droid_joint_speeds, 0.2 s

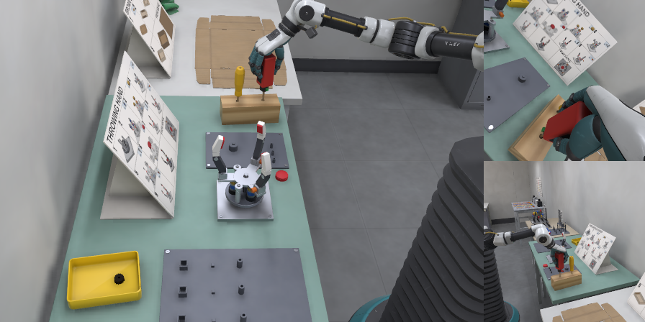R joints 23 65 67 76 -67 -28, 452 -650 180, 1 0 -100, 100 10 1, 36, tips 12 22 124, 22 71 125, 5 74 126, -14 70 122, -28 68 109. Torso joints 398. Base. Camera 917 653 1013, -22 -72 -66, -97 25 6

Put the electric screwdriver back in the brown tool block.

[-0.05, -0.05, -0.04, -0.01, 0.07, -0.05, 0.78, 0.000, 0.000, 0.000, 0.000, 0.000, 0.000, 0.000, 0.000, 0.000, 0.000, 0.000, 0.000, 0.000, 0.000, 0.000, 0.000, 0.000, 0.000, 0.00]
